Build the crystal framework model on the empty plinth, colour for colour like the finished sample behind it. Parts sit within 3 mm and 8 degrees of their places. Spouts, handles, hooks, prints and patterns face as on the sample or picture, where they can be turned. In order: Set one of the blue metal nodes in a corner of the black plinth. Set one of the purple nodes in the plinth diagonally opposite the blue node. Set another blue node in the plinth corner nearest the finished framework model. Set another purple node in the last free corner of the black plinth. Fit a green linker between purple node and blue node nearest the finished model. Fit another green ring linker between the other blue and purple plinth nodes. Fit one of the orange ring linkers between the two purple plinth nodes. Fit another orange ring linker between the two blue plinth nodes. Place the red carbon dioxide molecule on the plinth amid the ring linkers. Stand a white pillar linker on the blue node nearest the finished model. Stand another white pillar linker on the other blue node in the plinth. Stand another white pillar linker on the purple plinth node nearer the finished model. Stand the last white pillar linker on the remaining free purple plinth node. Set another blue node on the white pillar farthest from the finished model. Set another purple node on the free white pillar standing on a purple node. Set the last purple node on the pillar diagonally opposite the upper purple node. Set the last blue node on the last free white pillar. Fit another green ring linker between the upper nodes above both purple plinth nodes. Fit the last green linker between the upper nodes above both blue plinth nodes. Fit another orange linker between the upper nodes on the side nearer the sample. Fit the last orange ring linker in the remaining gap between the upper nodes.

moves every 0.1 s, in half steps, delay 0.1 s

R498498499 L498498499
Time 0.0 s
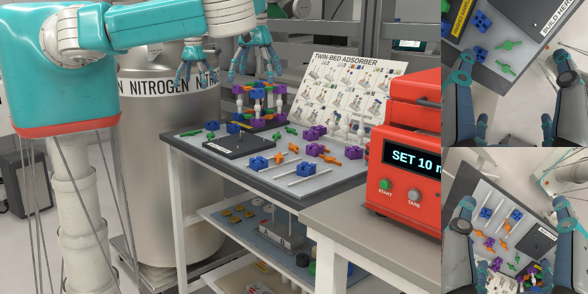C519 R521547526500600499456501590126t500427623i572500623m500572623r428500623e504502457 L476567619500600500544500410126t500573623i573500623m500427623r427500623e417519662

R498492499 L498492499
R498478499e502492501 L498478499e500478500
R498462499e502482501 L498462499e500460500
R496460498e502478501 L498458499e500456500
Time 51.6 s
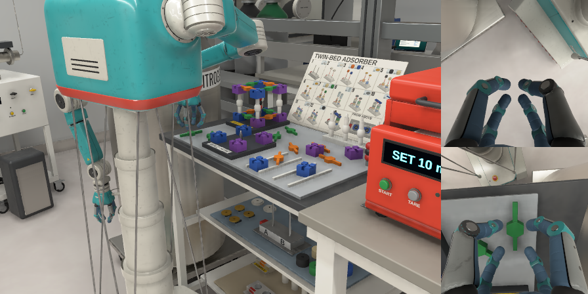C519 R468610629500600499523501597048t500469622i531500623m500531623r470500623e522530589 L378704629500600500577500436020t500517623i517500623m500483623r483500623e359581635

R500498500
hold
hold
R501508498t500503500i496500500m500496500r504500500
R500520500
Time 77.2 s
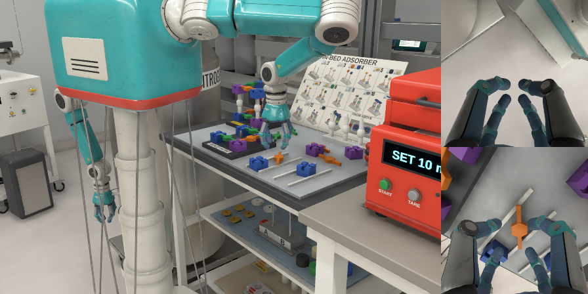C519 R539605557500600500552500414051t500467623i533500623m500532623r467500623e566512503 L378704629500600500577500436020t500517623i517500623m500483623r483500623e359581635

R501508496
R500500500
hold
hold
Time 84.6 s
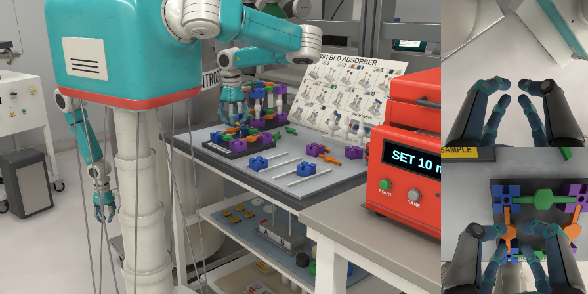C519 R511598602502600502482502402034t500476622i524500622m500524622r476500622e560529548 L378704629500600500577500436020t500517623i517500623m500483623r483500623e360581635

R585492445497504501500i502500501m500502501r498500501
R585494445500504500500e529462415
R585492445500504500500
R586492443500504500500
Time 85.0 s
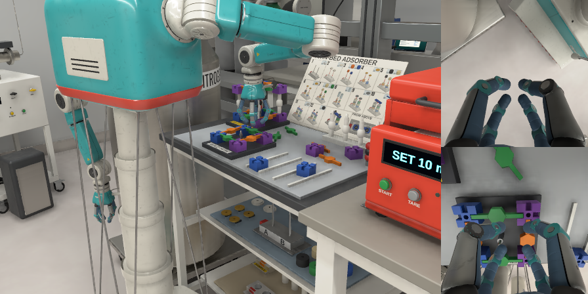C519 R527597592502600501480501402038t500474623i526500623m500526623r474500623e565524534 L378704629500600500577500436020t500517623i517500623m500483623r483500623e360581635

R588494444500504500500
R588492444498504499500
R588492444498506499500
R587492446500506500500
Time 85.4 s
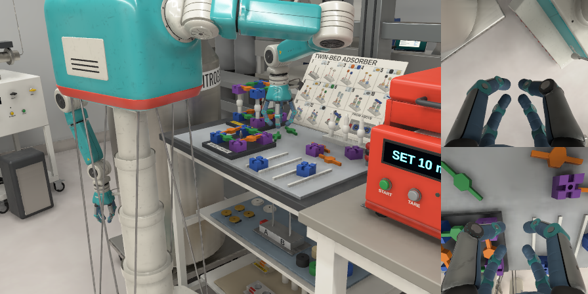C519 R546596579502600500477501403038t500474623i526500623m500526623r474500623e567516515 L378704629500600500577500436020t500517623i517500623m500483623r483500623e360581635

R585494445500504500500
R588492444500504500500
R588492444500506500500
R587492446e490474466
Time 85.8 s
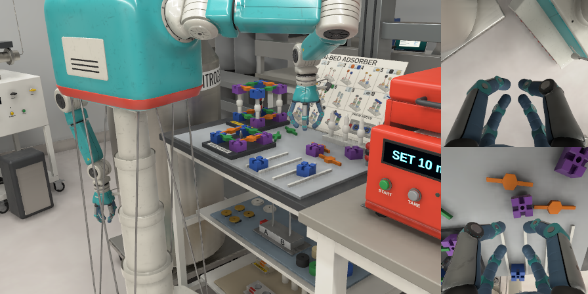C519 R565595567501600500474501404038t500474623i526500623m500526623r474500623e566509502 L378704629500600500577500436020t500517623i517500623m500483623r483500623e360581635

R585492445500504500500
R587492446500504500500
R588492444498504499500
R585492445498504499500
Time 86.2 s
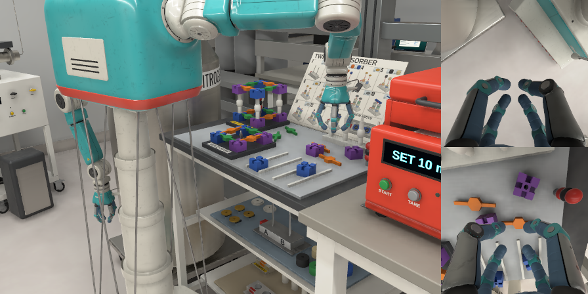C519 R586593554501600500470500405038t500474623i526500623m500526623r474500623e563505494 L378704629500600500577500436020t500517623i517500623m500483623r483500623e360581635

R578492449
R566496457500502500500
R546508470
R525518484
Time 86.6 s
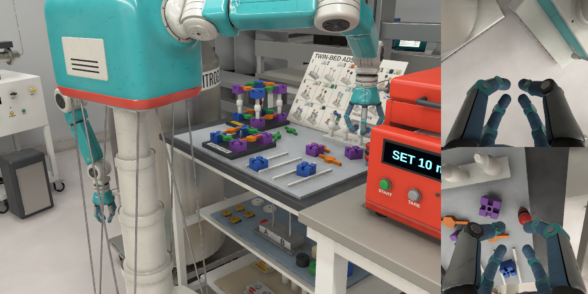C519 R602593544501600500468500405038t500474623i526500623m500526623r474500623e563506493 L378704629500600500577500436020t500517623i517500623m500483623r483500623e360581635

R509512493
R501502498
hold
hold
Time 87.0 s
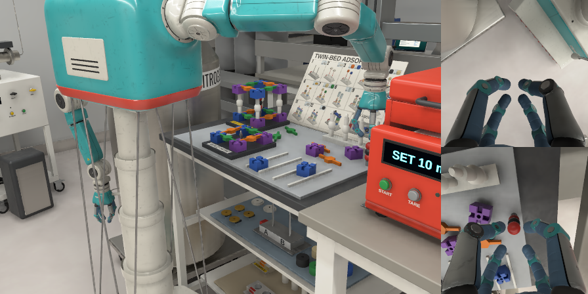C519 R604595543501600500468500405038t500474623i526500623m500526623r474500623e563507494 L378704629500600500577500436020t500517623i517500623m500483623r483500623e360581635

R500498500
R500500500t500501500i499500500m500499500r502500500
R496514499t500506498i492500497m500493497r508500497
R494532498t500501500i499500500m500499500r501500500
R496540499
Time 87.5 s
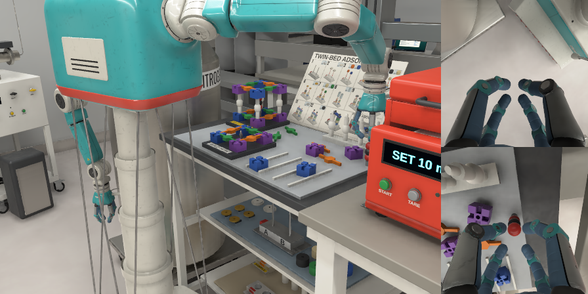C519 R604598543501600500468500405032t500477622i522500622m500523622r478500622e564507494 L378704629500600500577500436020t500517623i517500623m500483623r483500623e360581635

R499538497r498500501
R499530497
R500520500
R500508500
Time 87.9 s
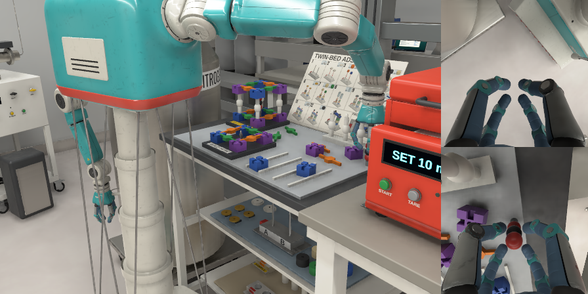C519 R604606542501600499468500405035t500475623i524500623m500524623r476500623e564513496 L378704629500600500577500436020t500517623i517500623m500483623r483500623e360581635

hold
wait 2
Rt500505500i495500500m500492500r505500500
Rm500490500
Rt500505500i495500500m500495500r505500500
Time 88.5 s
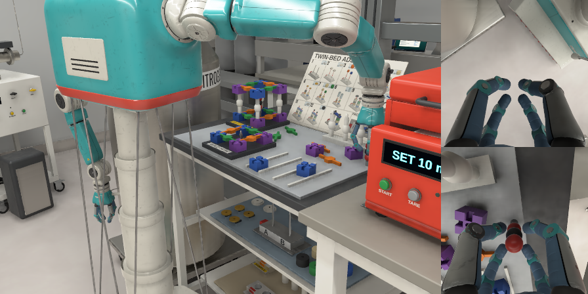C519 R604606542501600500468500405030t500478623i523500623m500521623r478500623e564513496 L378704629500600500577500436020t500517623i517500623m500483623r483500623e360581635

Rt500505500i495500500m500495500r505500500
Rt500505500i495500500r505500500
Rt500505498i493500497m500492497r507500497
Rt500514492i479500488m500479488r520500488
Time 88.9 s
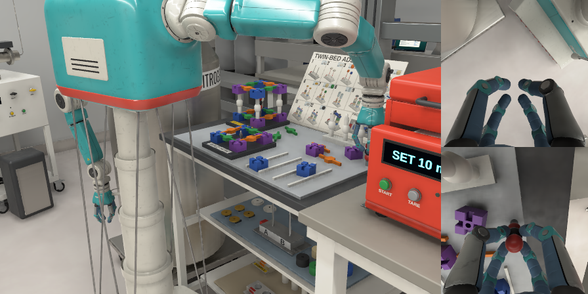C519 R604606542501600500468500405019t500483623i518500623m500516623r483500623e564513496 L378704629500600500577500436020t500517623i517500623m500483623r483500623e360581635

Rt500515492i480500488m500478487r520500488
R498490499t500516492i479500488m500477486r521500488
R497474501t500518489i475500484m500473482r525500484
R486464509
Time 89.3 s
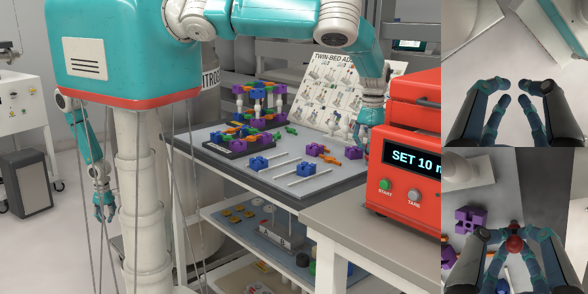C519 R604606542501600499468500405014t500486622i514500622m500513622r487500621e564513496 L378704629500600500577500436020t500517623i517500623m500483623r483500623e360581635

R464470520t500517490i477500485m500475483r523500485
R443478532499498502500t500515491i478500487m500476485r521500487
R425482540499496502500t500514492i479500488m500477486r520500488e497482501
R416484547500496500500i480500488m500478486e500484506
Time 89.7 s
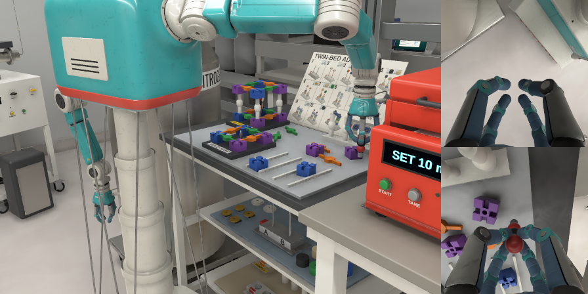C519 R597600547500600499468500405013t500486622i514500622m500513622r487500622e564509494 L378704629500600500577500436020t500517623i517500623m500483623r483500623e360581635

R412484550500496500500t500513493i481500489m500479487r519500489
R410486549500496500500i482500489r518500489
R412484550502496501500t500512493i483500490m500480488r517500490
R412484550502494501500m500481489r516500491
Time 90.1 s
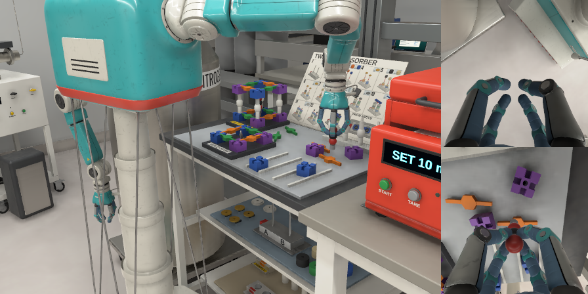C519 R578597557501600499471500404013t500486622i514500622m500513622r487500622e564506496 L378704629500600500577500436020t500517623i517500623m500483623r483500623e359581635

R412484550500494500500t500512494i484500491
R412486550500494500500m500482489
R412486550499494502500
R410484549499494502500t500511494m500482490r515500492e510516557
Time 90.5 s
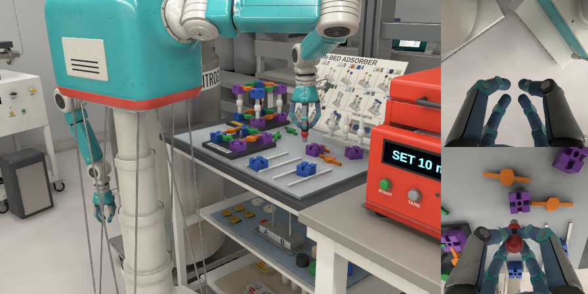C519 R559594568501600500476500403014t500486622i514500622m500513622r487500622e566509503 L378704629500600500577500436020t500517623i517500623m500483623r483500623e359581635

R412484550500494500500i485500492m500483490r514500492
R410486549500496500500t500510495i486500493m500484491r514500493
R410486549500496500500i487500493r513500493
R412484550500494500500
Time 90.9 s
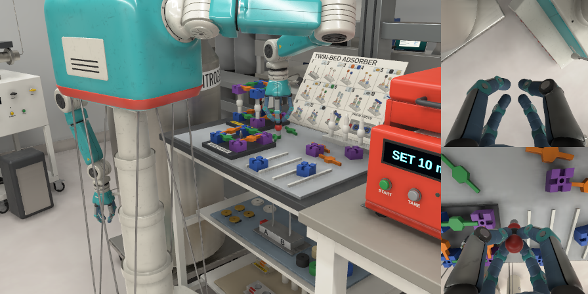C519 R540591579501600500480500402014t500486622i514500622m500513623r487500622e568514516 L378704629500600500577500436020t500517623i517500623m500483623r483500623e360581635

R412484550t500509495m500485492
R416486545502496501500i488499493r512499494e486516587
R425488540i488499494m500486492e482514579
R444496530500498500500i488499494r512499494
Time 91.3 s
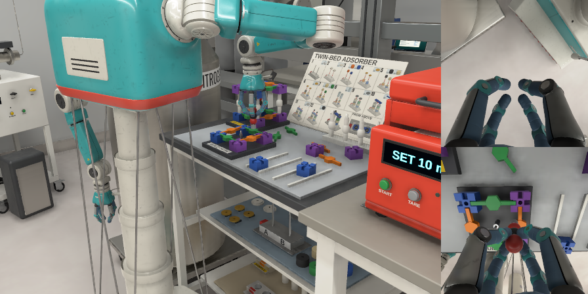C519 R519588590501600500483501401014t500485622i514500622m500513623r486500622e565520539 L378704629500600500577500436020t500517623i517500623m500483623r483500623e359581635

R467508519t500510495i487499493m500484491r513499493
R484514509i486499493r513499493
Ri486499493r513499493
Ri486499493r513499493
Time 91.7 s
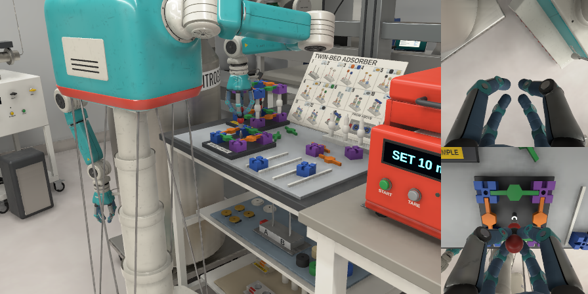C519 R513590594501600500484500401014t500486622i514500622m500513623r486500622e563523544 L378704629500600500577500436020t500517623i517500623m500483623r483500623e359581635

Ri487499493r513499493
hold
R499500497
R500502496
R500504496
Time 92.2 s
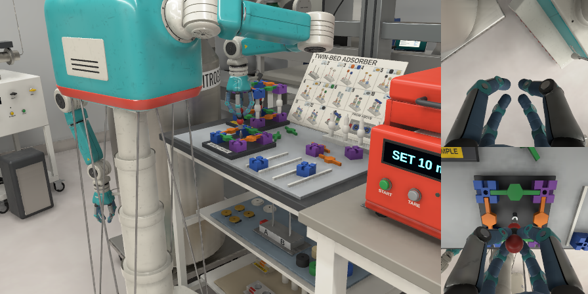C519 R513590594501600500484500401014t500486622i514500622m500513623r486500622e563523544 L378704629500600500577500436020t500517623i517500623m500483623r483500623e359581635

R501506498
R500506500i487499493r512499494
R500508500
R500508500
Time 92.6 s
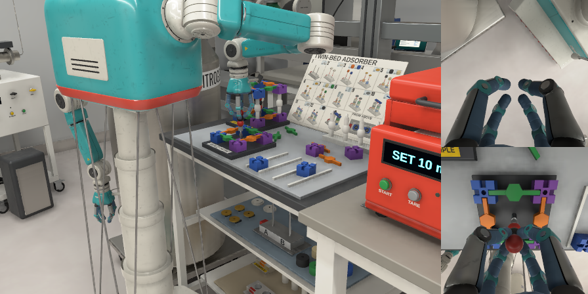C519 R513592594501600500484500401014t500486622i514500622m500513623r486500622e563524544 L378704629500600500577500436020t500517623i517500623m500483623r483500623e359581635

R498508499
R499508497
R499508497
R501506498i487499493r512499493
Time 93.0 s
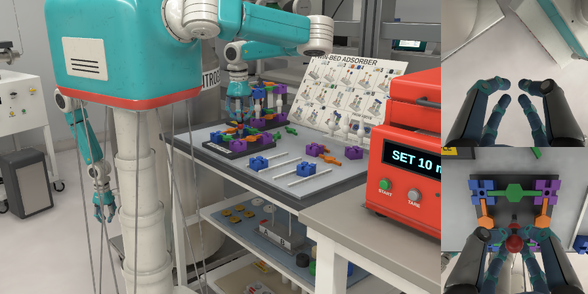C519 R513595594501600500484500401014t500486622i514500622m500513623r486500622e562526544 L378704629500600500577500436020t500517623i517500623m500483623r483500623e359581635

Ri487499493r512499494
Ri487499493r512499494
Ri487499493r513499494
Ri487499493r513499494
Rt500505498i493499497m500492496r507499497
R500498500t500500499i499500500m500499500r500500499
R500496500t500499500i501500500m500501500r499500500
Rt500497500i503500500m500503500r497500500
R498494499t500497500i504500500m500503500r497500500
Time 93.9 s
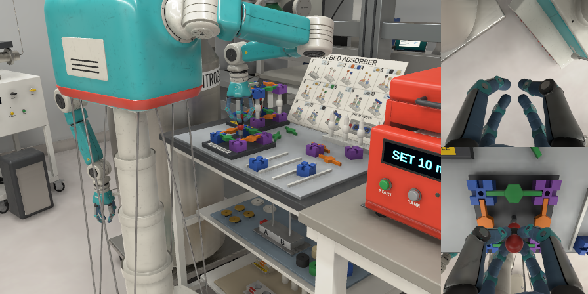C519 R513595594501600500484500401017t500484623i515500623m500514623r485500622e562526544 L378704629500600500577500436020t500517623i517500623m500483623r483500623e359581635

Rt500493500i508500500m500509500r492500500
R500484500
R500468500t500495500r494500501
R501452498498498499500i503500500
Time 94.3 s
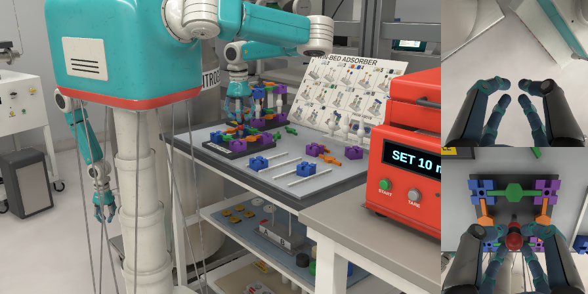C519 R513594594501600500484500401030t500478623i522500623m500521623r479500622e563525544 L378704629500600500577500436020t500517623i517500623m500483623r483500623e359581635

R504440500498494499500m500502500
R523444502500488500500r499500500
R548466503500482500500
R567486504500476500500
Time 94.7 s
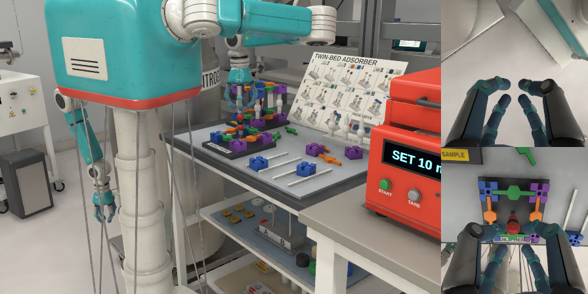C519 R515583594501600500489500401035t500476623i524500623m500524623r476500623e564518543 L378704629500600500577500436020t500517623i517500623m500483623r483500623e359581635

R580498505500470500500
R583502506500466500500
R579502507500464500500
R573500505500464500500
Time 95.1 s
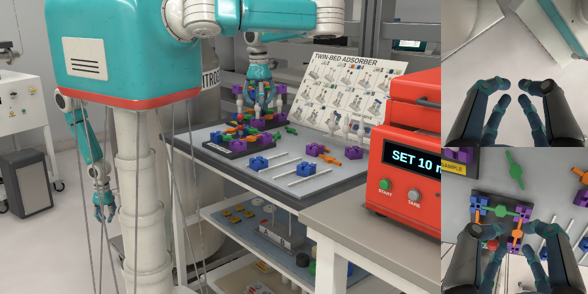C519 R531582595501600500510500400036t500475623i524500623m500525623r476500623e567513534 L378704629500600500577500436020t500517623i517500623m500483623r483500623e359581635

R569500505500464500500
R569502505500466500500
R569502505500466500500
R569500505500464500500
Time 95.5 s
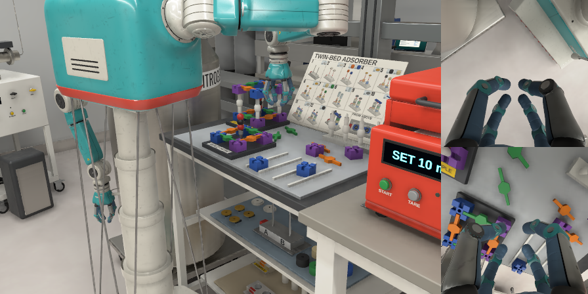C519 R547582597501600500535500406036t500475623i524500623m500525623r476500623e568512530 L378704629500600500577500436020t500517623i517500623m500483623r483500623e359581635

R566500506500464500500
R568502507500464500500
R571502506500464500500
R575502505503464499500
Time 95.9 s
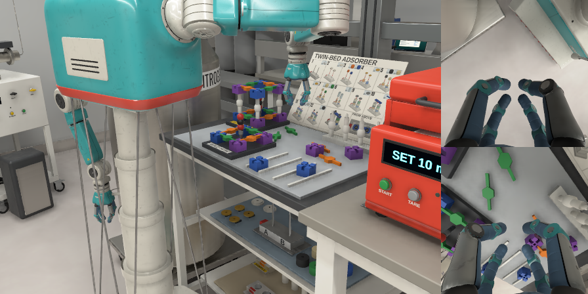C519 R564583598500600499561500421036t500475623i524500623m500525623r476500623e568511529 L378704629500600500577500436020t500517623i517500623m500483623r483500623e359581635

R579500507503466499500
R583502506500468500500
R585502507498468499500
R573508507500474500500
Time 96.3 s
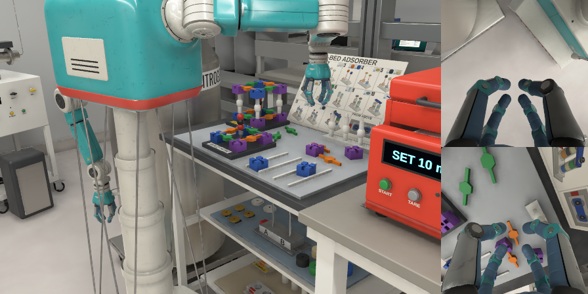C519 R579584600500600500577500436036t500475623i524500623m500525623r476500623e567512530 L378704629500600500577500436020t500517623i517500623m500483623r483500623e359581635

R548516503501484498500
R523518500
R507508498501498498500
hold
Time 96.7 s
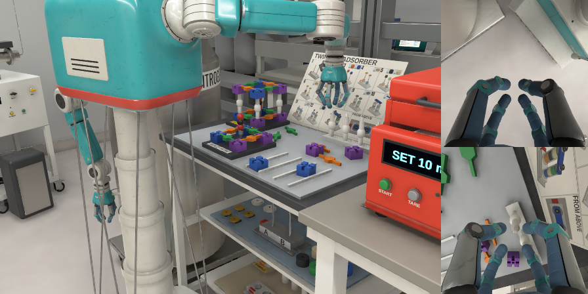C519 R591588601500600500585500447036t500475623i524500623m500525623r476500623e566515535 L378704629500600500577500436020t500517623i517500623m500483623r483500623e359581635

R498496499500500500500
hold
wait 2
R501516498t500503500i497500500m500496500r504500500
R501534496t500504500i496500500m500495500r505500500
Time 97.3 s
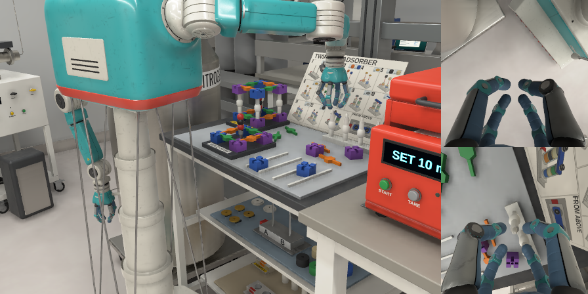C519 R591588601500600500585500447036t500476623i524500623m500525623r476500623e566516535 L378704629500600500577500436020t500517623i517500623m500483623r483500623e359581635

R501542496r504500500
R501540498t500503499i495500498m500494498r506500498
R498530499t500513494i481500491m500481490r519500490
R498520499t500503499i495500499m500494498r506500498
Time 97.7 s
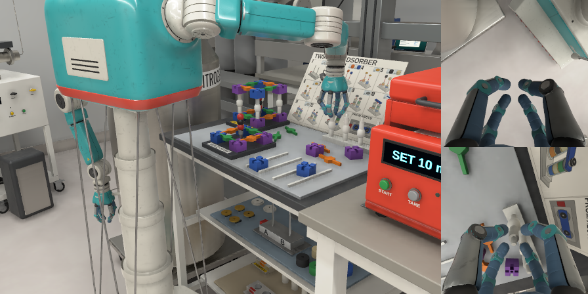C519 R591596600500600500585500447027t500480622i520500622m500520623r481500623e565520537 L378704629500600500577500436020t500517623i517500623m500483623r483500623e359581635

Rt500509497i488500495m500487494r513500494
R498504499t500494503i507500504m500509504r491500504
Rt500493504i509500504m500511505r489500505
Rt500492503i510500504m500513505r488500505
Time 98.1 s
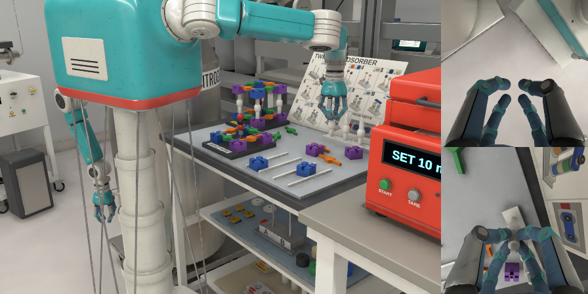C519 R591599600500600500585500447016t500484622i515500621m500513621r486500621e565522537 L378704629500600500577500436020t500517623i517500623m500483623r483500623e359581635

Rt500498501i504500502m500505502r495500502
Ri499500500m500501500r500500499
R498494499i498500499m500498499r502500499
hold
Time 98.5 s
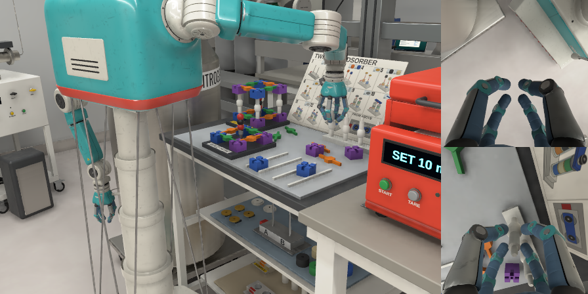C519 R591599600500600500585500447028t500479624i520500624m500521623r479500623e565522537 L378704629500600500577500436020t500517623i517500623m500483623r483500623e359581635

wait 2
Rt500506500i495500500m500495500r505500500
hold
Rt500506500m500495500r505500500
Rt500504500i495500500m500495500r505500500
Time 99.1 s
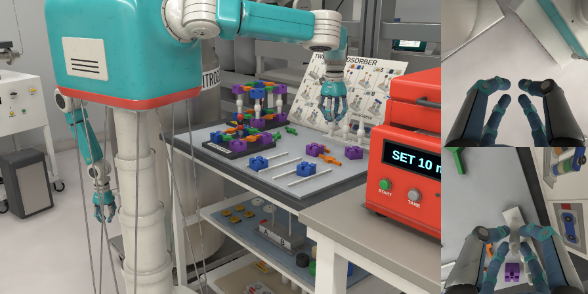C519 R591599601500600500585500447020t500484624i517500623m500517623r483500623e565521537 L378704629500600500577500436020t500517623i517500623m500483623r483500623e359581635

Rt500509495i488500494m500488494r512500494
Rt500501500i498500500m500497500r503500500
R498488499t500504498i496500498m500496498r504500498
R498468499t500508496i490500495m500489495r510500495
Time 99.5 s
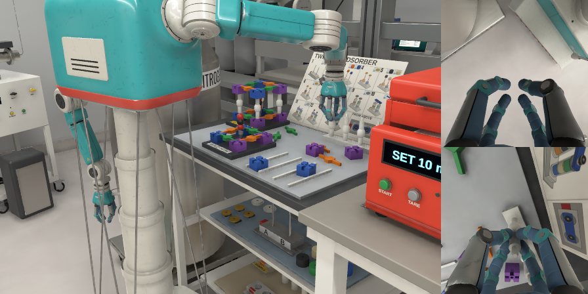C519 R591599600500600500585500447012t500487623i513500623m500513623r487500623e565521537 L378704629500600500577500436020t500517623i517500623m500483623r483500623e359581635

R484458502t500513492i482500489m500482489r517500489
R462464505t500511494i485500491m500484491r515500491
R436474510i486500493m500485492r514500493e504476489
R413480514t500511494i484500491m500483490r516500491
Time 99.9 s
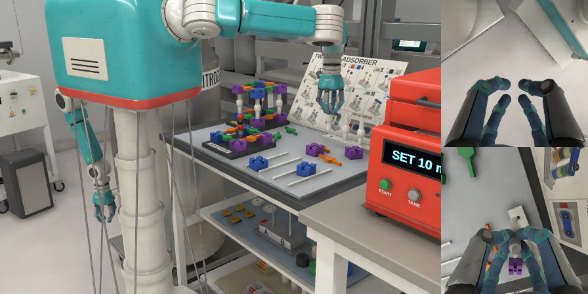C519 R587592601500600500585500447009t500489622i512500622m500512622r489500622e566518535 L378704629500600500577500436020t500517623i517500623m500483623r483500623e359581635

R397484516t500512494
R395486517
R395486517t500511494i485500491m500484491r515500491
R393486517t500510494i486500492m500485491r514500492
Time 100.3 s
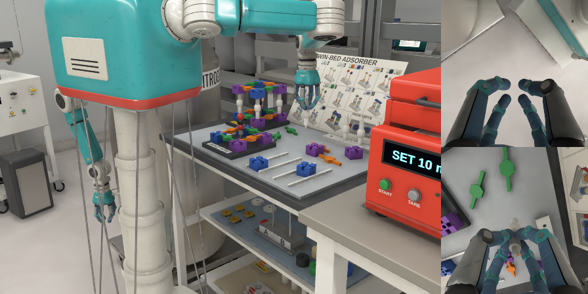C519 R564589605501600500585500447009t500489623i512500622m500512622r489500622e566514536 L378704629500600500577500436020t500517623i517500623m500483623r483500623e360581635

R393486517t500509495i488500493m500487493r512500493
R393486517t500508495i489500494m500488493r511500494
R393486517
R392486518
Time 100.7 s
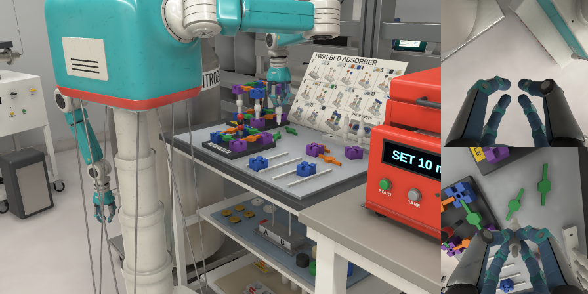C519 R544587608501600500585500447010t500489623i512500622m500512622r488500622e565515542 L378704629500600500577500436020t500517623i517500623m500483623r483500623e360581635

R399486517t500510495i487500493m500486492r513500493
R409488514t500511494i484500491m500484491r515500491
R430496509t500512493i484500490m500483490r516500490
R457510507t500512494i484500491r516500491
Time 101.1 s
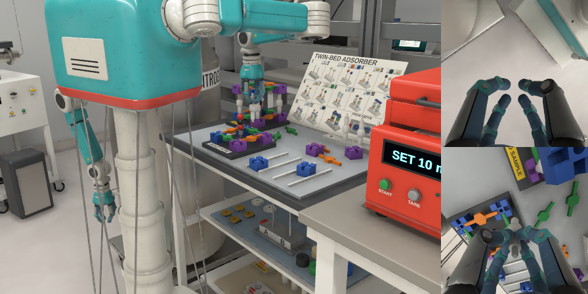C519 R522584612501600500585500447010t500489622i512500622m500512622r489500622e561516553 L378704629500600500577500436020t500517623i517500623m500483623r483500623e360581635

R480514503t500511494r515500491
hold
Ri485500492m500484491r514500492
Rt500510494i486500492m500485491
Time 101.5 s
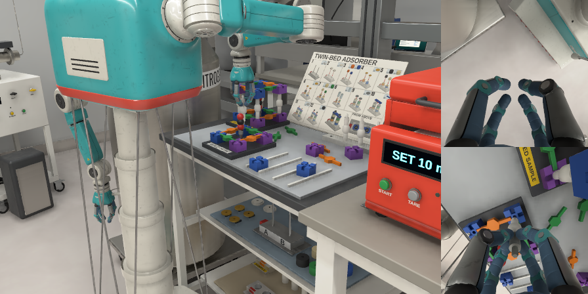C519 R516586613500600500585500447009t500489622i512500622m500512622r489500622e559518556 L378704629500600500577500436020t500517623i517500623m500483623r483500623e360581635

Rt500510495m500485492r513500493
hold
Rm500486492
R500500500t500509495i487500493
Ri488500493m500487493r512500494
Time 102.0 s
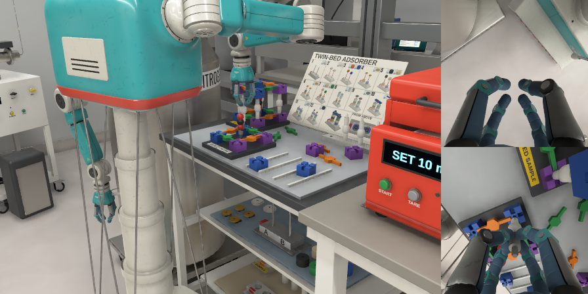C519 R516586613500600500585500447010t500489623i512500622m500512622r489500622e559519556 L378704629500600500577500436020t500517623i517500623m500483623r483500623e360581635

Rt500508496i489500494m500488494r511500495
Rr510500495
R499496497i490500495m500489494
Rt500507496i491500495r509500495
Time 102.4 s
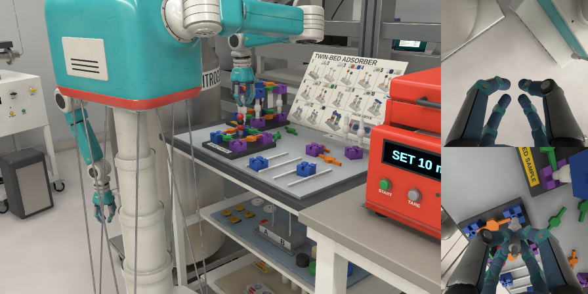C519 R516587613500600500585500447010t500489623i512500622m500512622r488500622e559519556 L378704629500600500577500436020t500517623i517500623m500483623r483500623e360581635

R500500500499500502500i491500496m500490495
R500504500t500506497i492500496r508500496
R500506500499500502500t500507497i491500496r509500496
R498508499t500508496i490500494m500489494r510500495
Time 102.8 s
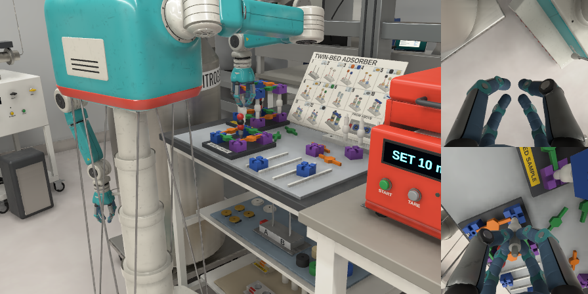C519 R516587613499600500585501447010t500489623i512500622m500512622r488500622e559519556 L378704629500600500577500436020t500517623i517500623m500483623r483500623e360581635

R498510499i490500495
R499510497t500507496i491500495m501490495r509500495
R501508498t500506497i492500496m501491496r508500496
R501510498
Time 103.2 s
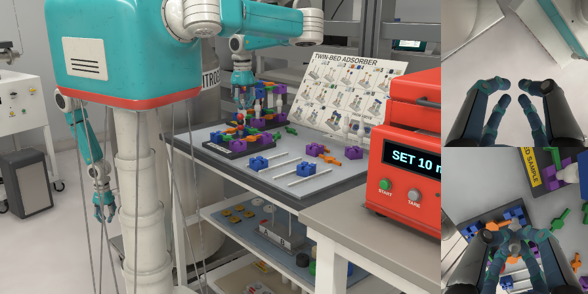C519 R516590613499600500585501447010t500489623i512500622m500512622r488500622e558520556 L378704629500600500577500436020t500517623i517500623m500483623r483500623e360581635

R501512498t500507496i490500495m501490494r509500495
R499514497
R499512497t500508496m501489494r510500495
R501508498t500509495i487500493m501487493r512500493
